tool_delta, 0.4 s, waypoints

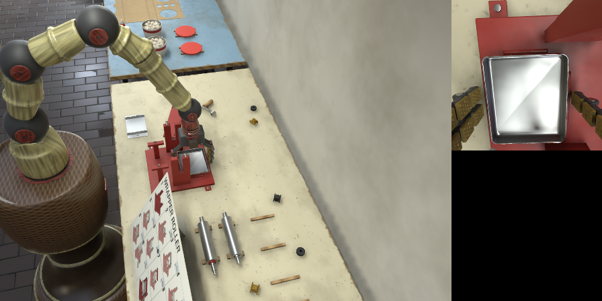R -85 1148 971, 2 100 -1, -97 1 -26, 123. Base. Camera 1176, 3 74 67, 100 -4 0

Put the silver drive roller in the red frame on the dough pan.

R502498374500500500500 B500500500
